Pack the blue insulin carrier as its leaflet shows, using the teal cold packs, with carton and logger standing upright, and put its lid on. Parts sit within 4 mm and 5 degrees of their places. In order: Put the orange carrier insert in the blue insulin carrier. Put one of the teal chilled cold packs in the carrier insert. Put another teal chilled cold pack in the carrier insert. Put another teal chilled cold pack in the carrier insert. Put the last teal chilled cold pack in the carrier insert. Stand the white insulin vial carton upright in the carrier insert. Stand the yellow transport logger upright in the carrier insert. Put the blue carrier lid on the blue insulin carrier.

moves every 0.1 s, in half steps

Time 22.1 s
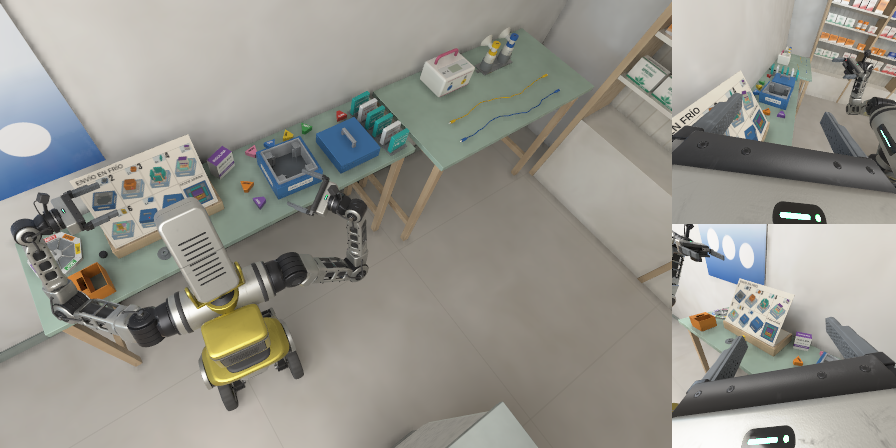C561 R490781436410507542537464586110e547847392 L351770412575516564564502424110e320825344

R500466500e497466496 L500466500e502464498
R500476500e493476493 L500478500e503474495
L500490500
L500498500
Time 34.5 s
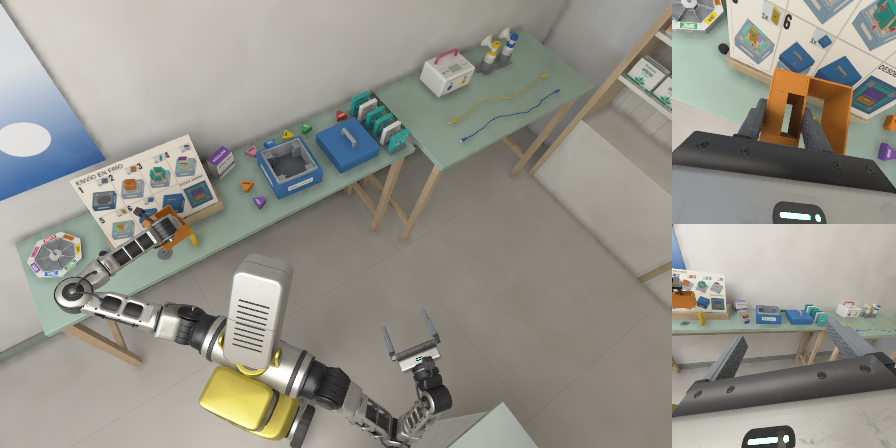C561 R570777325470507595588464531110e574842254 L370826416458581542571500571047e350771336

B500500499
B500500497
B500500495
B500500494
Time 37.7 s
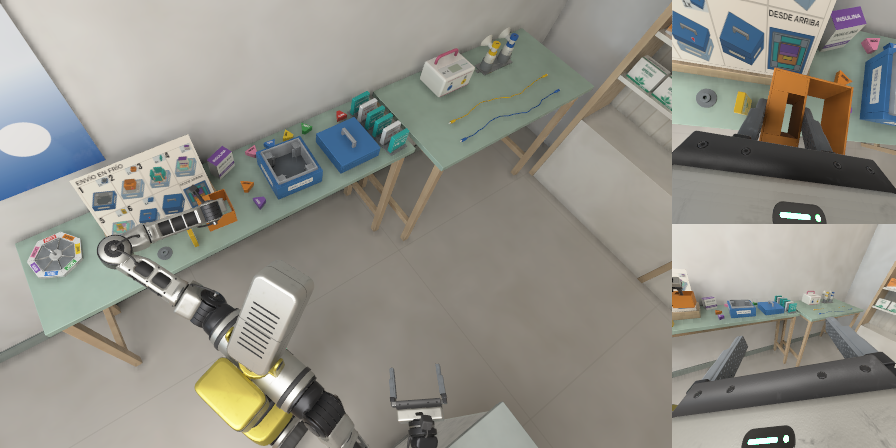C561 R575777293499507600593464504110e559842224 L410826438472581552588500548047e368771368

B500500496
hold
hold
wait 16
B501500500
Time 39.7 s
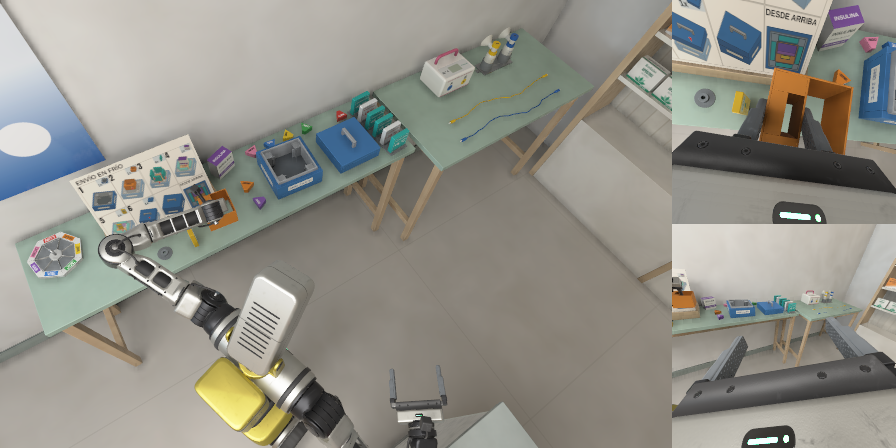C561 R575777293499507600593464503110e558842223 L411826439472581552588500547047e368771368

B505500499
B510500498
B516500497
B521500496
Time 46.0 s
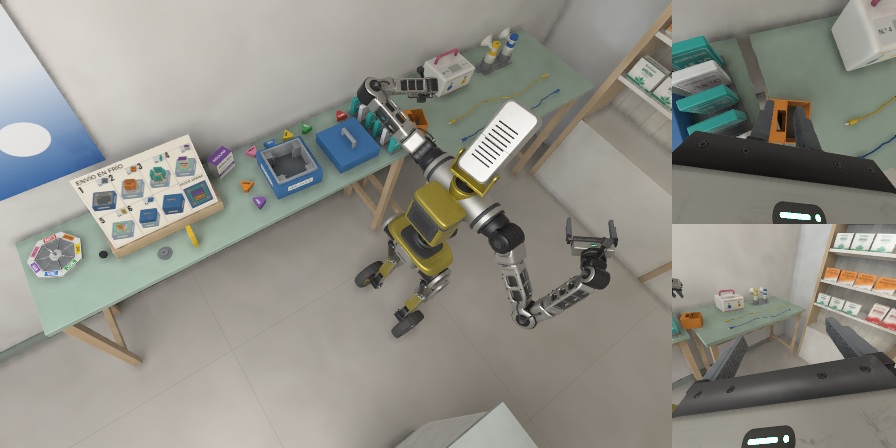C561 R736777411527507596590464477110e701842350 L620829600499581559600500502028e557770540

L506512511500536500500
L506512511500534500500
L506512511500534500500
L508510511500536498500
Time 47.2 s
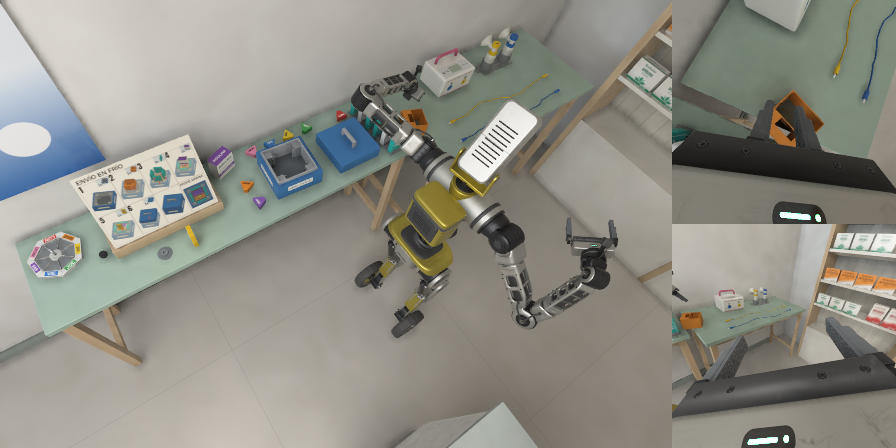C561 R736777411527507596590464477110e701842350 L624836607542581541570500429028e551773534

L503512508500536500500
L503512508500536502500
L505512507500536502500
L505512505500536500500
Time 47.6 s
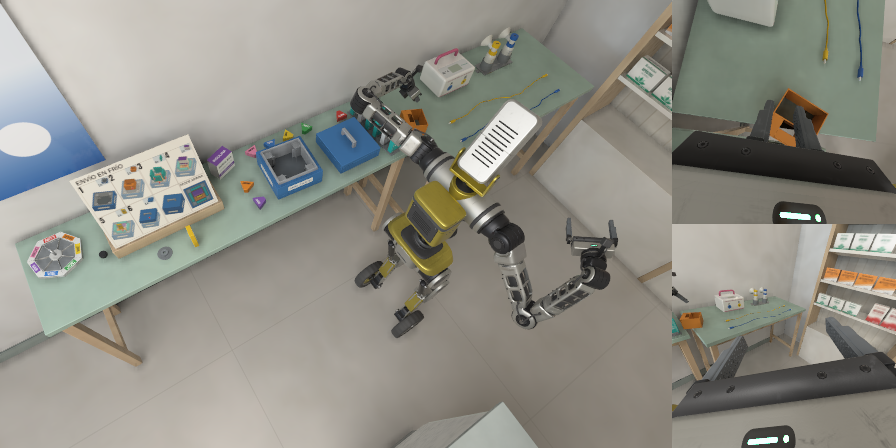C561 R736777411527507596590464477110e701842350 L625839608551581528548500413028e551780538

L503512506500536500500
L503512506500536500500
L503512508500534500500
L501512508502528500500
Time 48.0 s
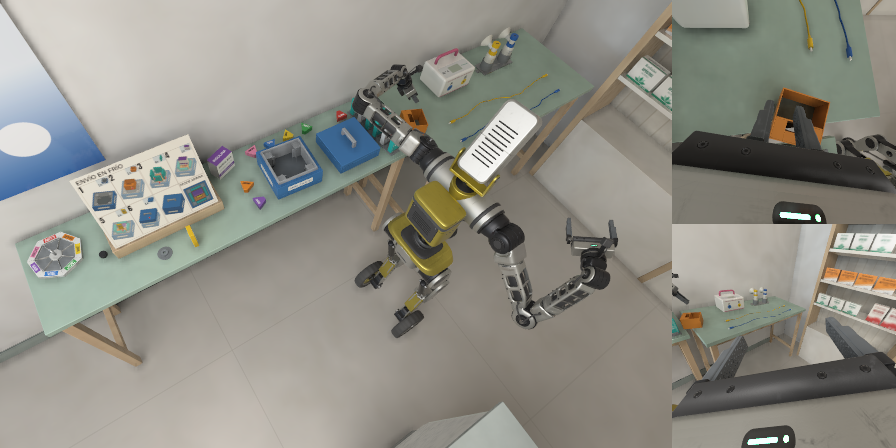C561 R736777411527507596590464477110e701842350 L626842610557581514524500403028e554786542

L501510508500518500500
L501508508500508500500
hold
hold
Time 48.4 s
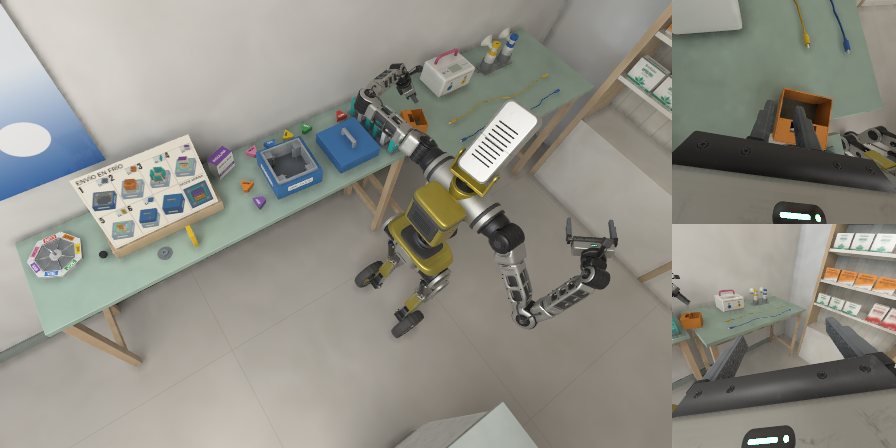C561 R736777411527507596590464477110e701842350 L626843611558581511518500402028e556788545

hold
L506524501500500502500
L514548501
L521562504
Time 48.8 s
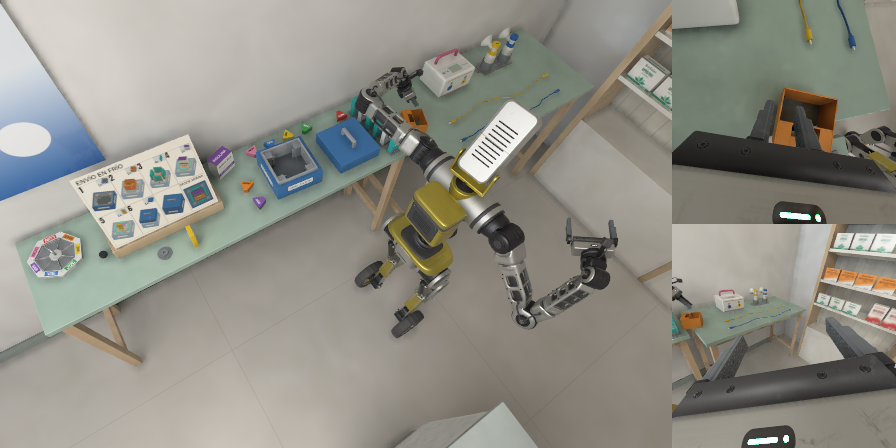C561 R736777411527507596590464477110e701842350 L628850611558581511518500402028e557789546

L521566504
L517554503
L511534502
L504516501
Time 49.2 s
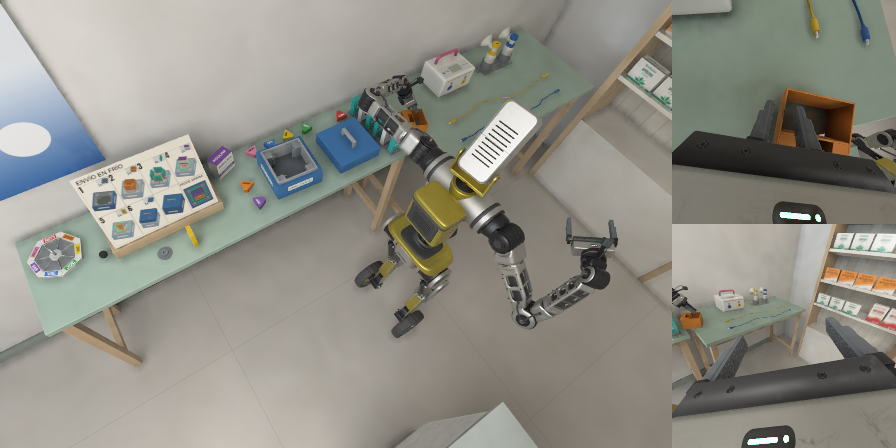C561 R736777411527507596590464477110e701841350 L631860612558581511518500402028e561791550

hold
hold
hold
L502508500
L504518499
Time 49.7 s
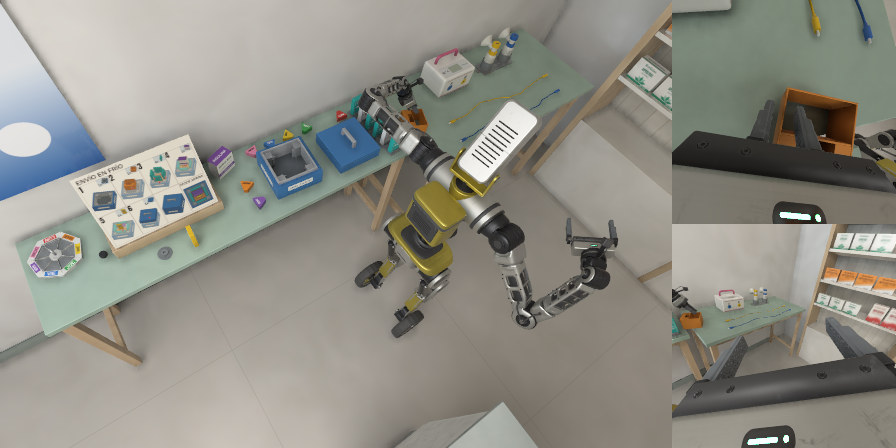C561 R736777411527507596590464477110e701841350 L632862612558581511519500402028e561792550

L506520501
L504516501
L502510500
L502504500
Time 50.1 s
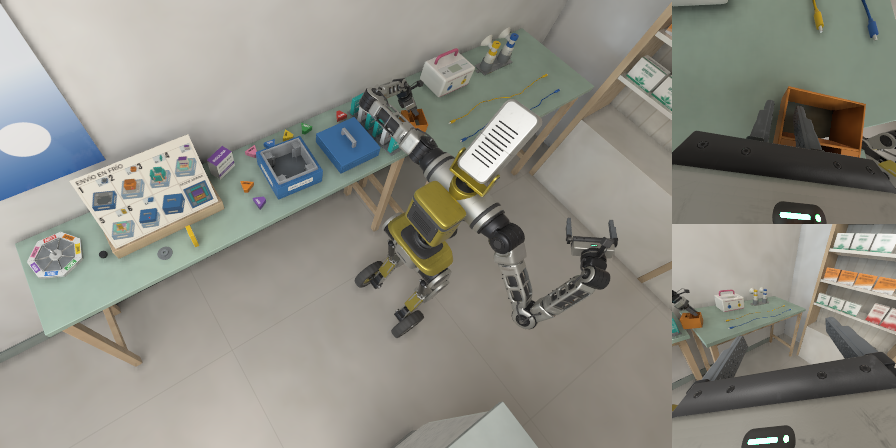C561 R736777411527507596590464477110e701842350 L632864612558581511519500402028e562792551

hold
L500500500
L500500500500500500472
hold
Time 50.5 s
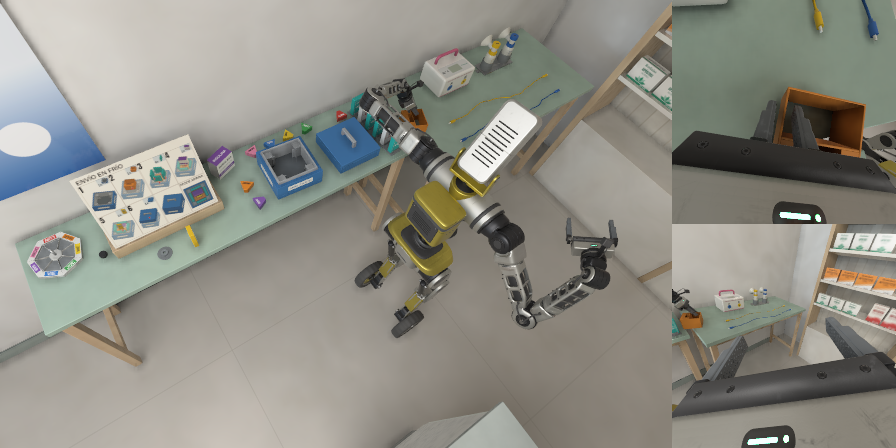C561 R736777411527507596590464477110e701842350 L633865612558581511519500402007e562792551

hold
hold
L500496500
L500480500
L500458500
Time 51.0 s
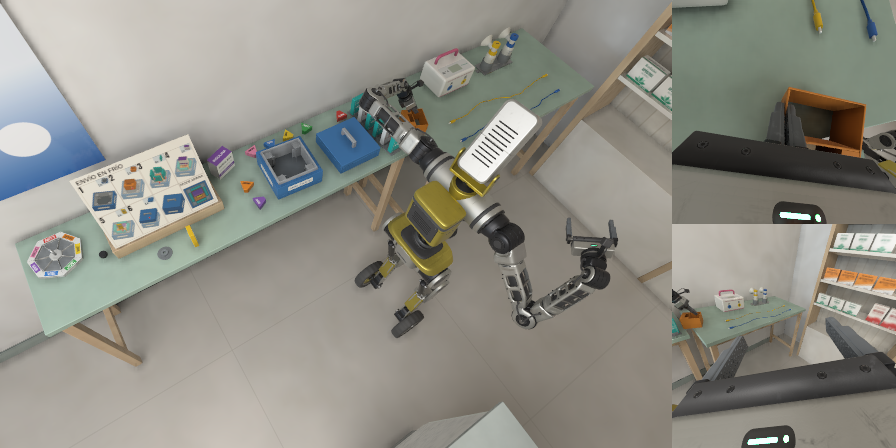C561 R736777412527507596590464477110e701842350 L633863612558581511518500402003e562792551

L500432500
L500410500
L498396500e485494486
L500392500e490498490
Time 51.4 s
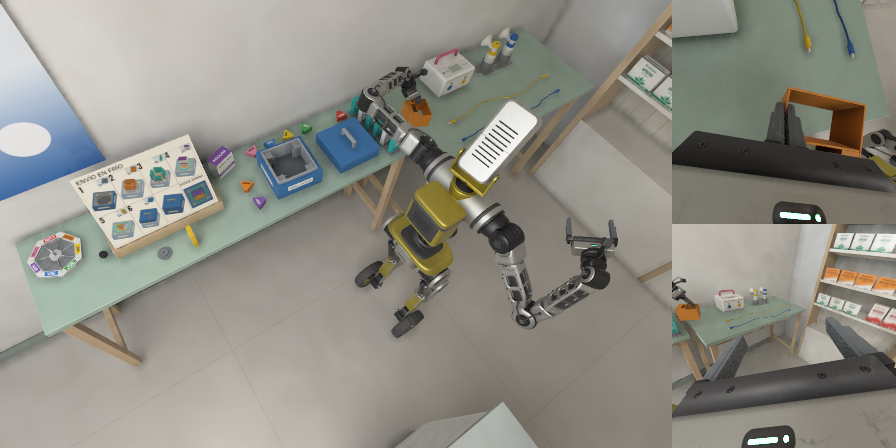C561 R736777411527507596590464477110e701841350 L633845612557581511519500402003e559790548

L500404500e495500495
L500424498
L502448500
L502472500
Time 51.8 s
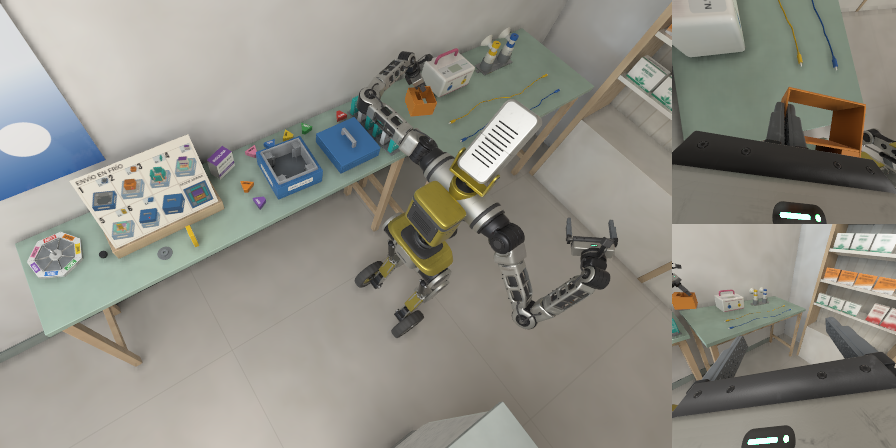C561 R736777411527507596590464477110e701841350 L632828612557581511519500402003e558790548

L500488502
hold
hold
hold
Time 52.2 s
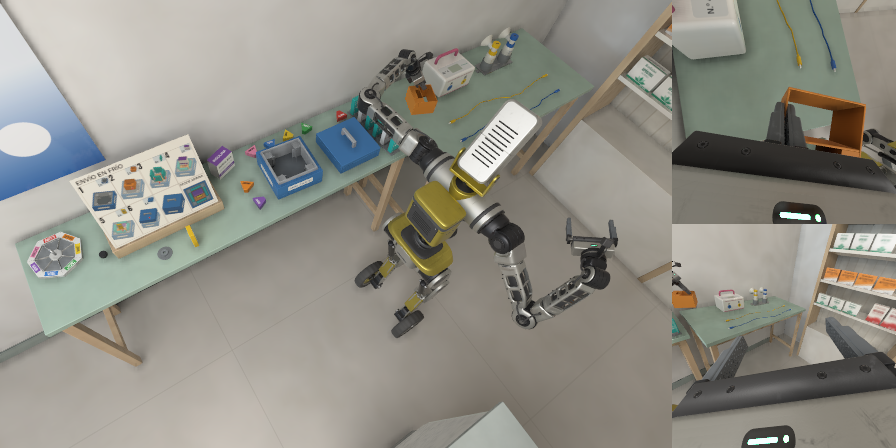C561 R736777411527507596590464477110e701842350 L632826612558581511519500402003e559790548

L500500498 B496500504
B486500516
B472499533
L491496498 B459498549
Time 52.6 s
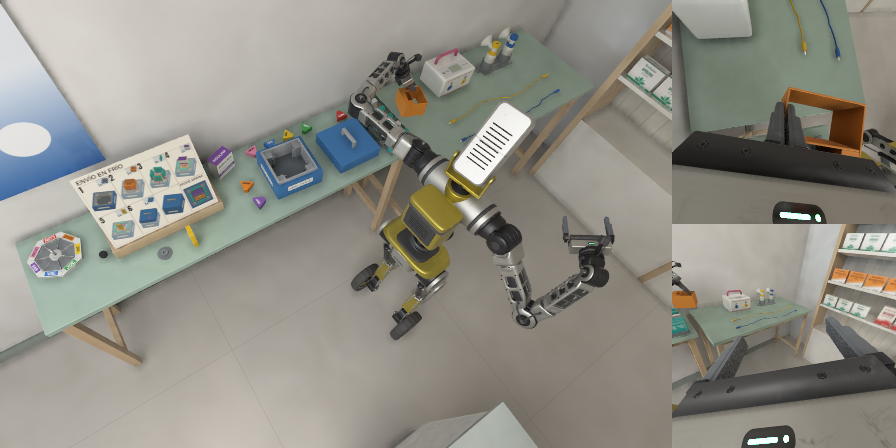C561 R732777414521507598592464483110e700842350 L614827607557581515525500403003e548790541

R496498499 B450497560
B446497565
L500498498 B446497564
B451497558
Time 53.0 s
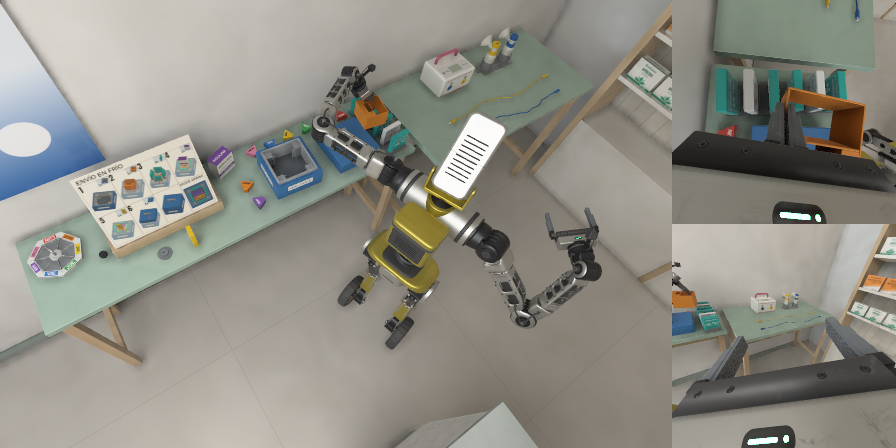C561 R716777419501507600593464501110e699841350 L564826585553581526543500410003e513789509

B460498548
B472499534
L505502503 B486500517
R504502501 L507502503 B498500506
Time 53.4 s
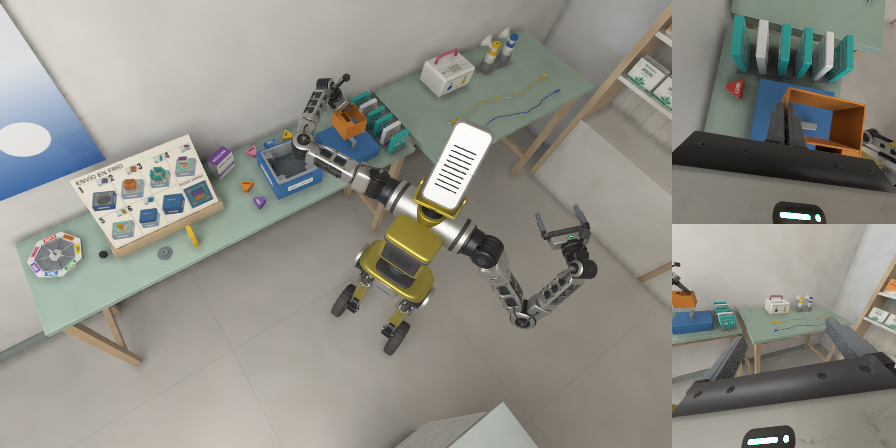C561 R709777420493507599593464509110e698841350 L543826572551581531551500414003e496789487

R504502501 B505500508
B507500517
B508500526
B510500534
